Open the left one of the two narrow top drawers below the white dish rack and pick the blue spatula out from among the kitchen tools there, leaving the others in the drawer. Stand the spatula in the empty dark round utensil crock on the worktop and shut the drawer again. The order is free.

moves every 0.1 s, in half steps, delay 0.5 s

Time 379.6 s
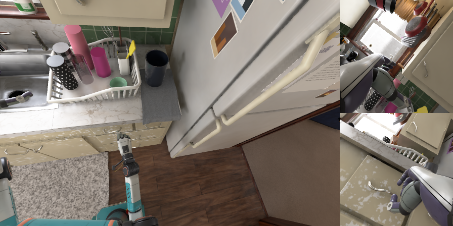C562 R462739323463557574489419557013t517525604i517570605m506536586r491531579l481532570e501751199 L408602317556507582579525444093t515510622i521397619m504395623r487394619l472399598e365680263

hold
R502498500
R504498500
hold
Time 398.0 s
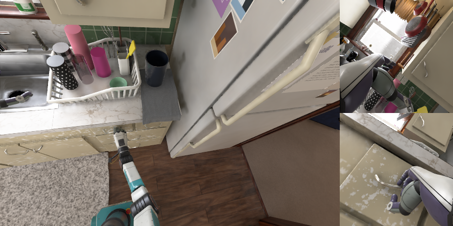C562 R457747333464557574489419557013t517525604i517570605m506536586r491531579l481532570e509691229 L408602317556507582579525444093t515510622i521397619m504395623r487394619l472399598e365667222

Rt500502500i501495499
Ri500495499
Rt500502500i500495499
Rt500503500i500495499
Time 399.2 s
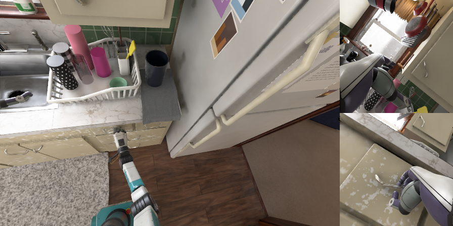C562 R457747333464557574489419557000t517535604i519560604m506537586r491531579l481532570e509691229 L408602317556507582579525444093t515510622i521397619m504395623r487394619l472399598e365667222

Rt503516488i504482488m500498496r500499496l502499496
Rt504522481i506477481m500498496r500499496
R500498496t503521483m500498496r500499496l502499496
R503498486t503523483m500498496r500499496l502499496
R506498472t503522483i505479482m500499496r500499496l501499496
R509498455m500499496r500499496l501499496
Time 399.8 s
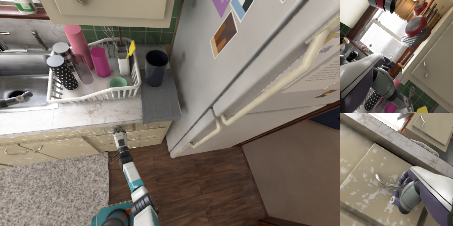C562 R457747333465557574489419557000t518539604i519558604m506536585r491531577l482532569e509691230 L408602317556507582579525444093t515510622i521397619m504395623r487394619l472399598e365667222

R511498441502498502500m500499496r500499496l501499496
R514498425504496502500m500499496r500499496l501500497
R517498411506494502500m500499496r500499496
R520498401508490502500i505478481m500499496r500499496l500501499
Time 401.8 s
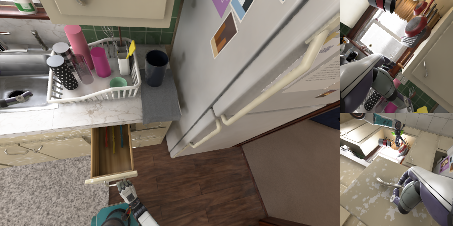C562 R471746254440535572482407531000t517541604i520553602m507531567r492529565l483531556e541688184 L408602317556507582579525444093t515510622i521397619m504395623r487394619l472399598e365667222

hold
R502502494
R502502496502498502500t507524477i505480480
hold
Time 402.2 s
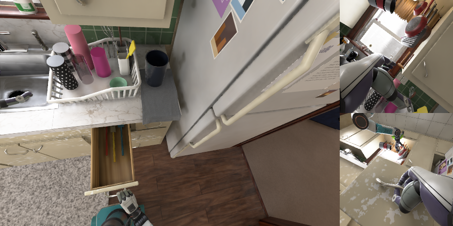C562 R473746245440535572482406530000t516544604i520552602m508531566r492529564l483531556e543686180 L408602317556507582579525444093t515510622i521397619m504395623r487394619l472399598e365667222

hold
hold
Rt507524477
hold
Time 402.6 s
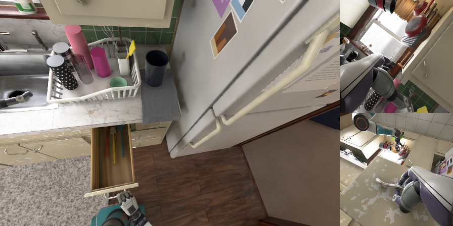C562 R473746244440535572482406530000t515544605i520552602m507531566r492529564l483531556e543686179 L408602317556507582579525444093t515510622i521397619m504395623r487394619l472399598e365667222

hold
hold
hold
hold
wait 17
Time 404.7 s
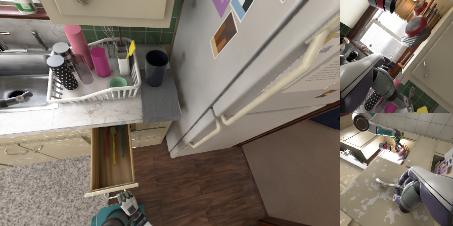C562 R473746244440534572482406529000t515544605i520552602m507531566r492529564l483531556e543686179 L408602317556507582579525444093t515510622i521397619m504395623r487394619l472399598e365667222

hold
hold
hold
hold
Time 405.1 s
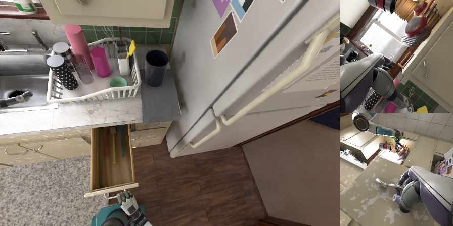C562 R473746244440534572482406529000t515544605i520552602m507531566r492529564l483531556e543686179 L408602317556507582579525444093t515510622i521397619m504395623r487394619l472399598e365667222

hold
hold
hold
hold
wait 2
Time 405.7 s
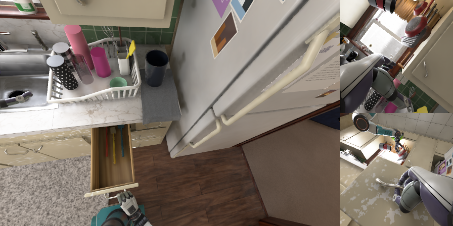C562 R473746244440534572482406529000t515544605i520552602m507531566r492529564l483531556e543686179 L408602317556507582579525444093t515510622i521397619m504395623r487394619l472399598e365667222

hold
hold
hold
hold
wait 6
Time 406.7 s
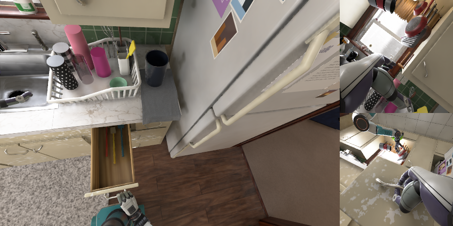C562 R473746244440534572482406529000t515544605i520552602m507531566r492529564l483531556e543686179 L408602317556507582579525444093t515510622i521397619m504395623r487394619l472399598e365667222

hold
hold
hold
hold
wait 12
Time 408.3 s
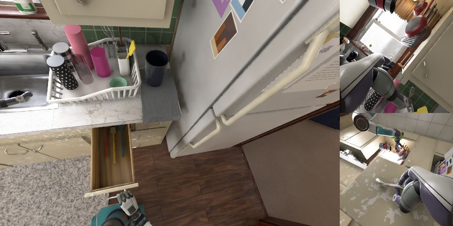C562 R473746244440534572482406529000t515544605i520552602m507531566r492529564l483531556e543686179 L408602317556507582579525444093t515510622i521397619m504395623r487394619l472399598e365667222

hold
hold
hold
hold
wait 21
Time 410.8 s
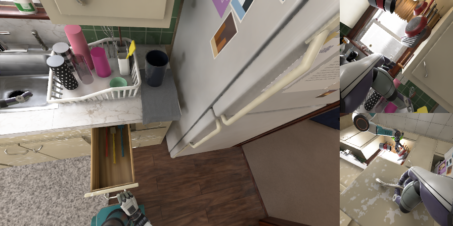C562 R473746244440534572482406529000t515544605i520552602m507531566r492529564l483531556e543686179 L408602317556507582579525444093t515510622i521397619m504395623r487394619l472399598e365667222

hold
hold
hold
hold
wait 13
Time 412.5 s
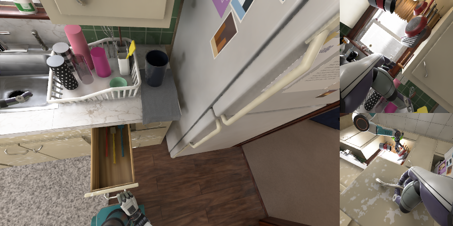C562 R473746244440534572482406529000t515544605i520552602m507531566r492529564l483531556e543686179 L408602317556507582579525444093t515510622i521397619m504395623r487394619l472399598e365667222

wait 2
Re513500521
Re524500537
Re524500543
Re521500543
Re519500545
Re517500545
Re513500545
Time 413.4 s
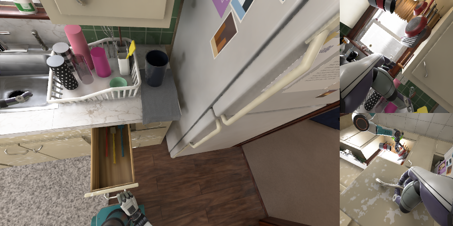C562 R473746244440534572482406529000t515544605i520552602m507531566r492529564l483531556e544686180 L408602317556507582579525444093t515510622i521397619m504395623r487394619l472399598e365667222

Re509500546
Rt507523478i505480481m500501502r499500499e506500540
Rt505514487i503488489m499502507r499500503l500500502
R504502496t503498497i500503499m499503515r499501510l500500507
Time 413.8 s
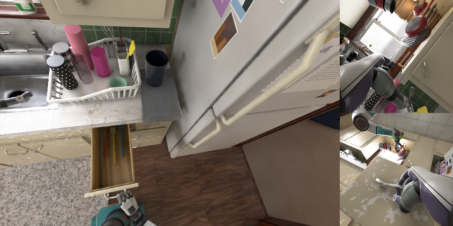C562 R473746244440534572482406529000t515544605i520552602m507531566r492529564l483531556e548686189 L408602317556507582579525444093t515510622i521397619m504395623r487394619l472399598e365667222

R504502494t502487501i498513503l500500509
R506502494t502485500i498514503m499503515l499501511
R506498496t502486499i498513502m499503513r500501503
R504496500t501493499i499505501m499506515r500501503l500501506
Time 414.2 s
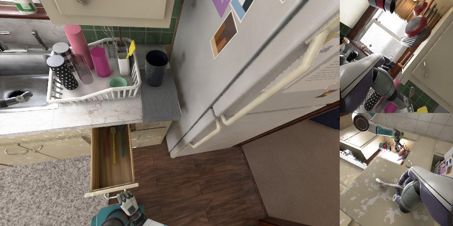C562 R473746244440534572482406529000t515544605i520552602m508531566r492529564l483531556e551686199 L408602317556507582579525444093t515510622i521397619m504395623r487394619l472399598e365667222

R508496498t501499499i499500500m499506514r500501503
R514494491t500503500i500498500m499505512
R519490485m499505508
R525484481498500500500t499502500m500502503
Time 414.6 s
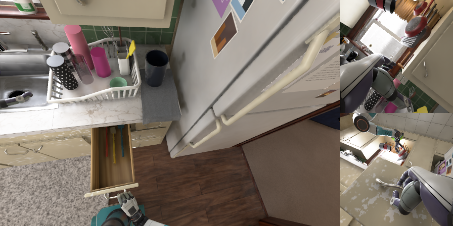C562 R474746242439534572482406529002t517532605i518564605m507533577r491530574l482531566e551686198 L408602317556507582579525444093t515510622i521397619m504395623r487394619l472399598e365667222

R527474480492502502500i500499500m500499499
R527464486484506505500m501497496
R530446494478512507500m500497496
R534434504472514508500
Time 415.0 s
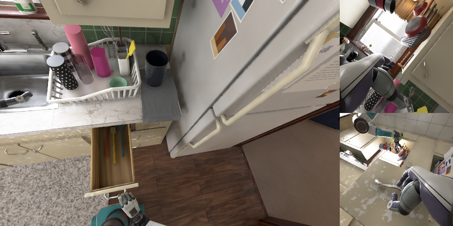C562 R476745241439534572482406529009t518528604i518567605m506538590r491531578l482532570e553685197 L408602317556507582579525444093t515510622i521397619m504395623r487394619l472399598e365667222

R535428514471516510500m500499497
R531426522471516510500
R526428533471516510500
R521434543471518510500
